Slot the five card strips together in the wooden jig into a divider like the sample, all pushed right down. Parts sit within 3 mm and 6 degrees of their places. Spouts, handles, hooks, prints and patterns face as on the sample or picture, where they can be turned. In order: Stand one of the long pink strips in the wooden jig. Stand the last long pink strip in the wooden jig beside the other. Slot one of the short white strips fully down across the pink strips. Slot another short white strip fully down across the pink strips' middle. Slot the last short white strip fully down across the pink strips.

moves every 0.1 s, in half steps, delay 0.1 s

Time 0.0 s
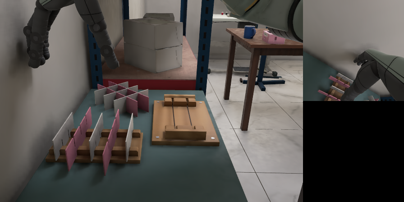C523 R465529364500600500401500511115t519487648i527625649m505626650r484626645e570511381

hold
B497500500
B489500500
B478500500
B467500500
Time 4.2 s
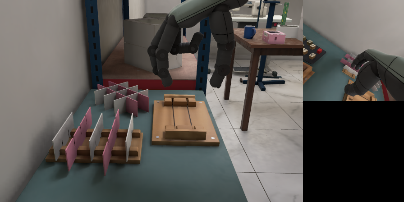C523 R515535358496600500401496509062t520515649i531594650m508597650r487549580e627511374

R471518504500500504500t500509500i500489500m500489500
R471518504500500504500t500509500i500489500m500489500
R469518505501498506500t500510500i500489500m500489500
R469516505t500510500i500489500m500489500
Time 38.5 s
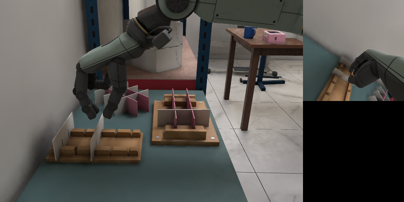C523 R472558373490599502401490508010t519542649i531571650m509571650r486549579e595503375

R495502498498494501500
R497502499
hold
hold
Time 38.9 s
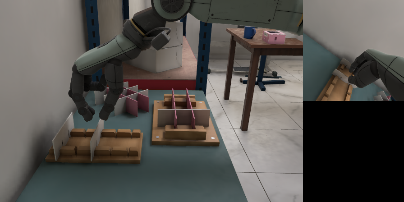C523 R471558373490599501401490504010t519542649i531571650m509571650r486549579e593502375

hold
R500506500
R500514500
R500522500
R499526498
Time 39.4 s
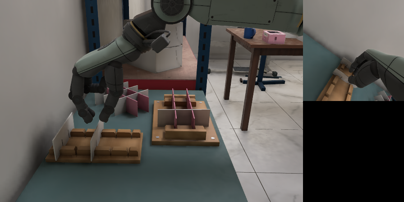C523 R471560373490599501401490504010t519542649i531571650m509571650r486549579e593502375

R500526500
R500522500
R500516500
R500510500
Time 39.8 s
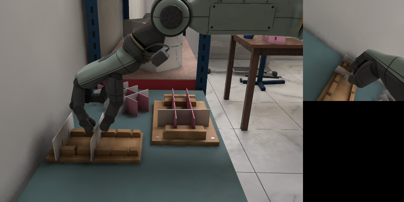C523 R471566373490599501401490504010t519542649i531571650m509571650r486549579e592502375

hold
hold
hold
Rt500504500i500496500m500496500
Rt500505500i500495500m500494500
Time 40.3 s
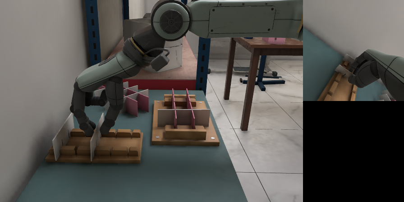C523 R471567373490599501401490504010t519542649i531571650m509571650r486549579e592502375

Rt500505500i500495500m500494500
Rt500505500i500494500m500494500
R502500499t500503499i500498499m499498499
R506500499t501510496i499496498m499495497r500500498
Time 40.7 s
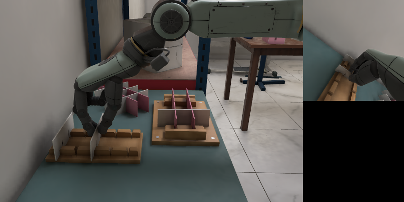C523 R471567373490599501401490504000t519546649i531565651m509565651r486549579e592502375

R511502500t502518493i498494497m499493495r500500496
R515500500t502519493i498492497m499491495
R515500500r500500496
R511500500t502517494i498491497r500500497
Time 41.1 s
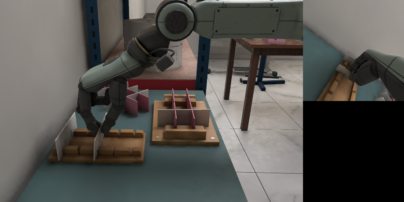C523 R473567373490599501401490504000t519549648i531565650m508565649r486549576e594503375

R504494500r500500497
R502488499r500501497
R503470501
R506446504500504500500r500501497
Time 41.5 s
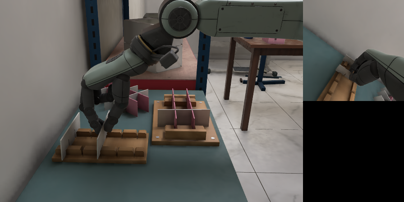C523 R474565373490599501401490504000t519549648i530565650m508565649r486549572e596503375

R515438509500514500500
R524446515500524500500r500501497
R529464522500530500500
R534484522500534500500
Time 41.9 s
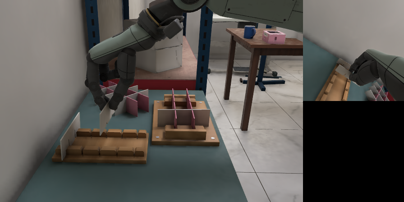C523 R478553375489599502402489517000t519549648i530565650m508565649r486550569e600505375

R534496522500536500500
R535500524502538499500r500501499
R535498524502538499500
R535500524500536500500
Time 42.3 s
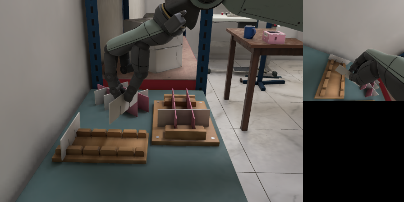C523 R486551381490599505411489544000t519549648i530565650m508565649r486551567e606507374

R535502524500536500500
R535502524502536499500
R535500524501536497500
R535502524499536498500
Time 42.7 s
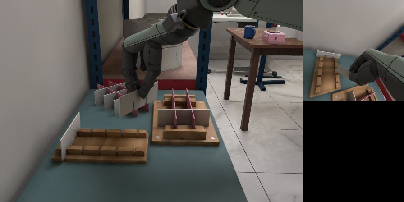C523 R494551386491599507426489566000t519549648i530565650m508565649r486552567e610508373

R535502524500536500500
R535500524502536499500
R534500522502536499500
R534500522500536500500
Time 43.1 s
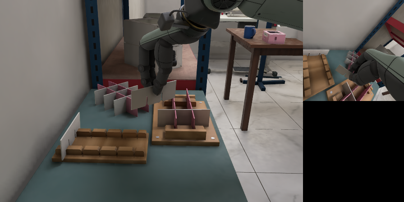C523 R502551391493599509447488584000t519549648i530565650m508565649r486552567e611508372

R534500522499536498500
R535500524501536497500
R533500525502536499500
R533502525500536500500
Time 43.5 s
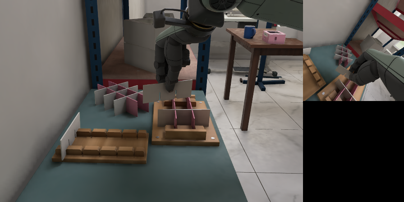C523 R510551396495599511473489595000t519549648i530565650m508565649r486552567e610508372

R532502523499534498500
R529504520501530497500
R524504515501524497500
R518504512500518500500
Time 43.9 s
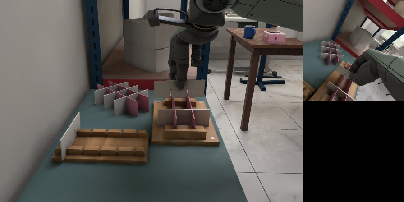C523 R517552401498599511497489599000t519549648i530565650m508565649r486552567e609508373

R510504509500512500500
R507504506
R503502501499502498500
R500500500
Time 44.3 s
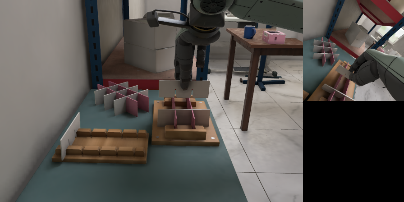C523 R519553403499599511504489599000t519549648i530565650m508565649r486552567e608507373

Rt501517493i498491496m500492496
hold
hold
R498504501498498501500
